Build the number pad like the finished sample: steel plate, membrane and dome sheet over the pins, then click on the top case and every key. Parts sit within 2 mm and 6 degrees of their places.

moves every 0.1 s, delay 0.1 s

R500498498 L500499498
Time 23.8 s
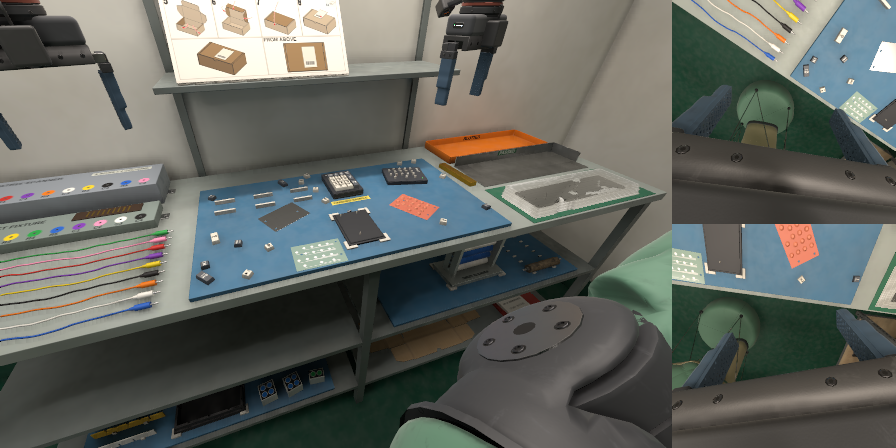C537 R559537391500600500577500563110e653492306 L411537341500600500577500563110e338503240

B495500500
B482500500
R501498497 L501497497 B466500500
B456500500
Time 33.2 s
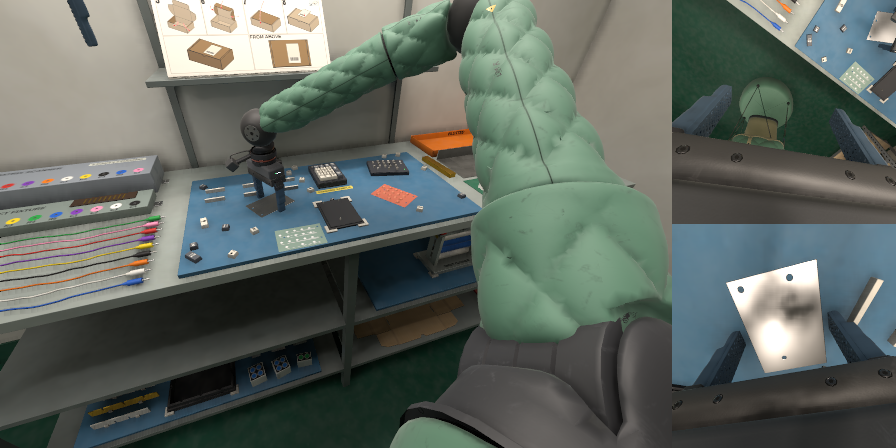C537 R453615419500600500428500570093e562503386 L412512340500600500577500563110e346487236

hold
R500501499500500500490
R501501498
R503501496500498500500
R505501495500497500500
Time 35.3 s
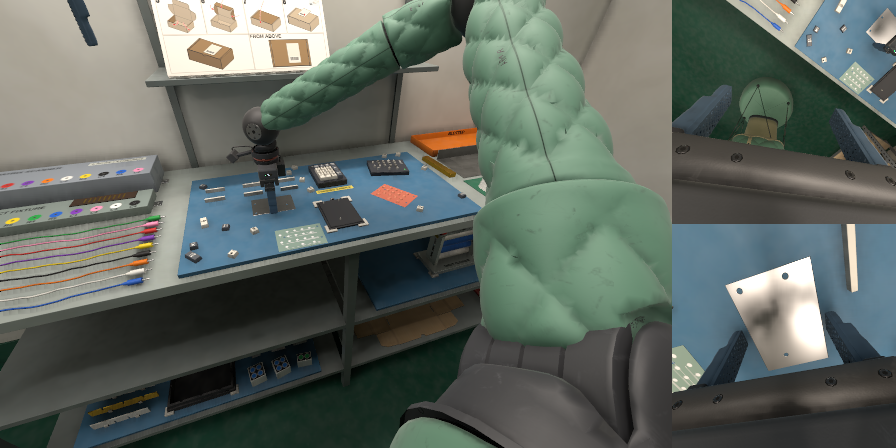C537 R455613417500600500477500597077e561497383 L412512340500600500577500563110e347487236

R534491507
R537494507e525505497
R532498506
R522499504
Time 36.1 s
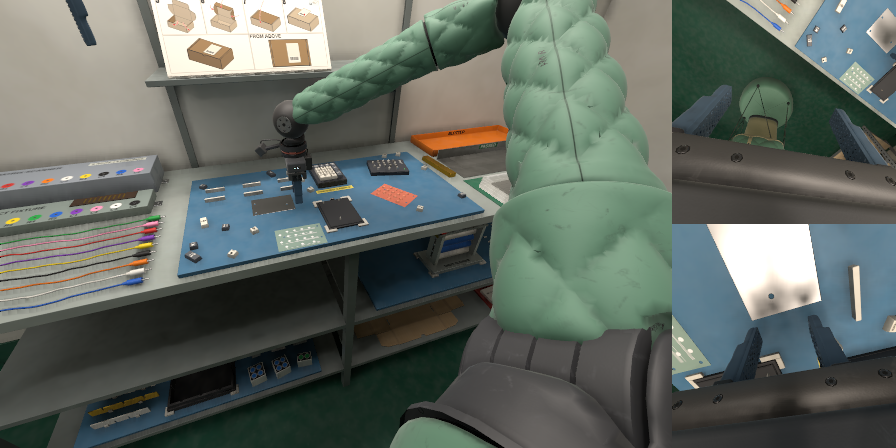C537 R472611421500600500477500597053e578498379 L412512340500600500577500563110e346487235

hold
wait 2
R500498498
hold
hold
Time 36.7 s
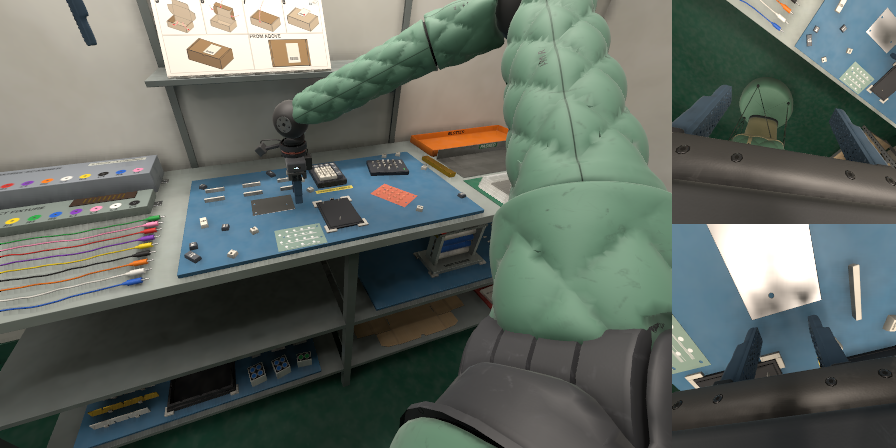C537 R472611421500600500478500597053e578498379 L412512340500600500577500563110e346487236

hold
R500503501500496500500
R500507504500492500500
R500508503
R500505501
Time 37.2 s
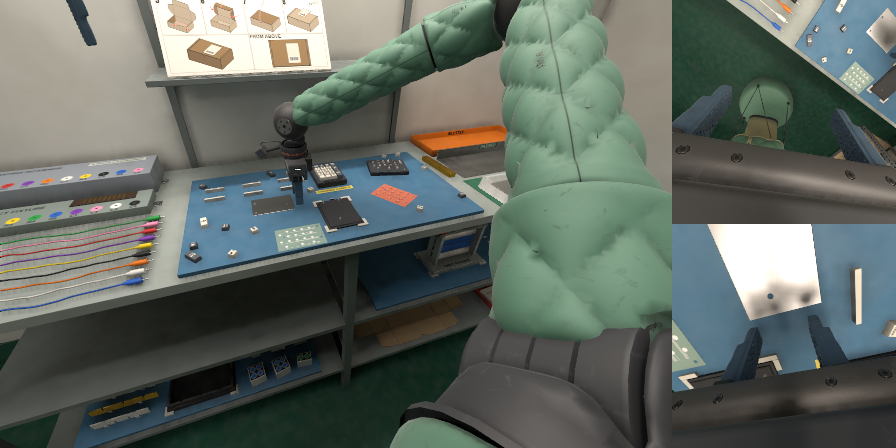C537 R472613422500600500472500596053e578499380 L412512340500600500577500563110e346487236

R500503499501499500500
R500502498
R498501498
R495500497500501500500
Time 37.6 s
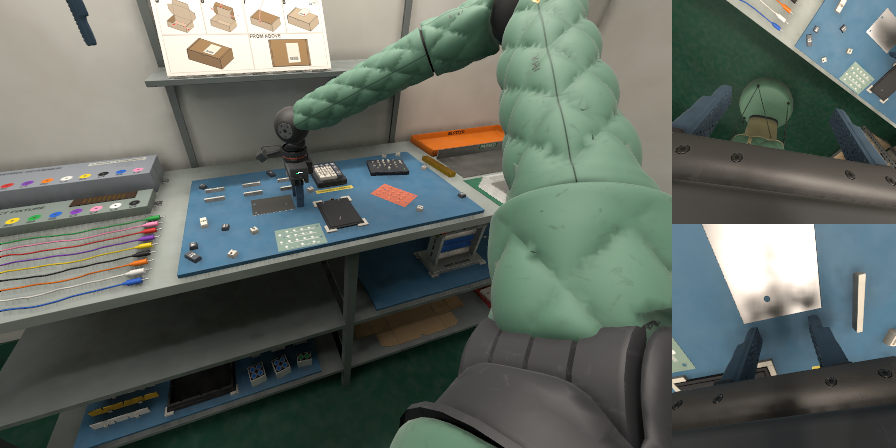C537 R472615422500600500470500595052e577500381 L412512340500600500577500563110e346487235

R491500494500504500500
R486500491500507500500
R480500488500509500500
R476500487500510500500
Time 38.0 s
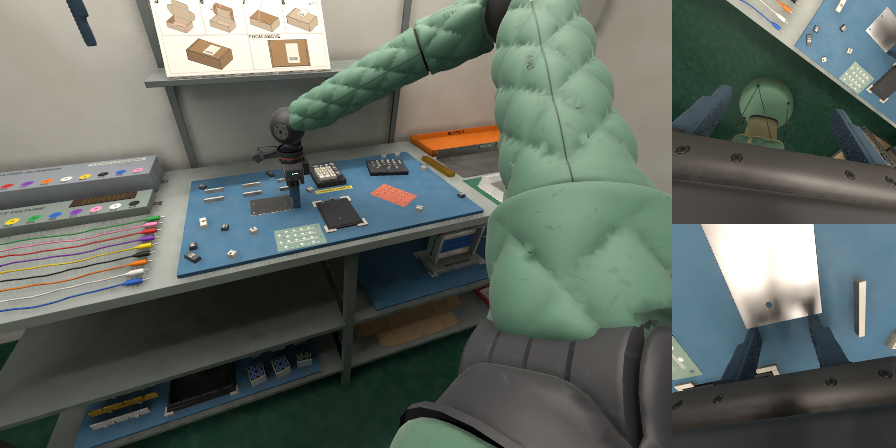C537 R470615422500600500473500596053e573499381 L412512340500600500577500563110e346487236

R474500489500507500500
R474500492
R472501494
R472501494
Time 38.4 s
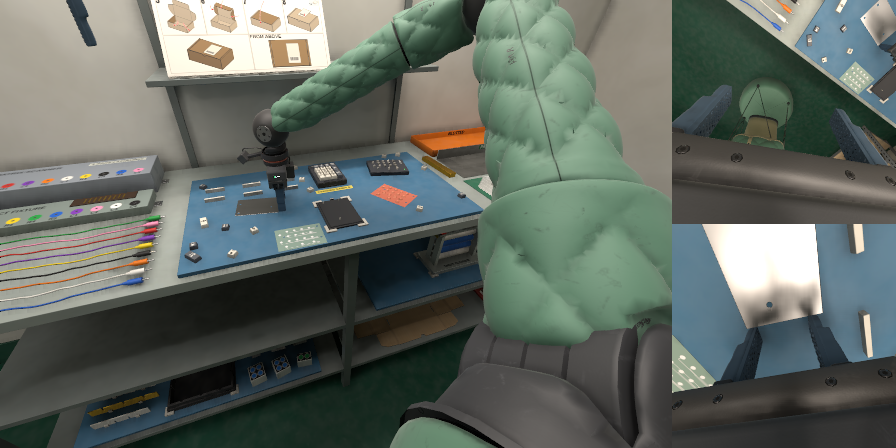C537 R460615418501600500484500599053e564496382 L412512340500600500577500563110e346487236

R473501494500499501500
R472501494e474514510
R472501494e478519512
R472501494e476517510
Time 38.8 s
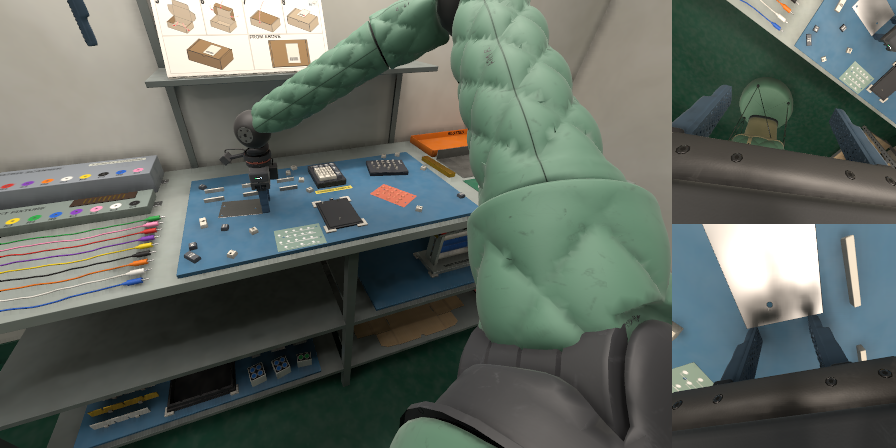C537 R448615416501600500483500599053e554497384 L412512340500600500577500563110e346487236

R472501495
R471501494500499501500
R472501494
R472501494
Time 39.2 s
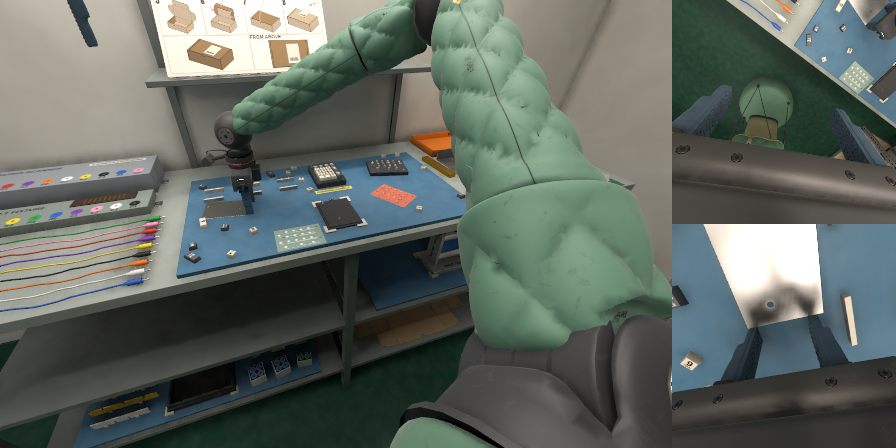C537 R439615414501600500483500599053e546500386 L412512340500600500577500563110e346487236

R473501493
R472501494500499501500
R474501494e475516506
R478501495e482523509
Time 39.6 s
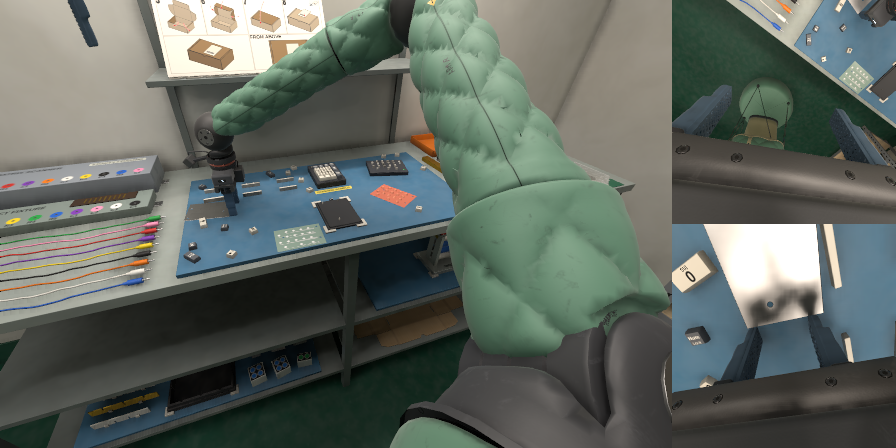C537 R427615412501600500482500598053e536501386 L412512340500600500577500563110e347487236

R483501496e486523509
R489501497500499500500e489519507
R493501498e490514505
R497500498e493510503
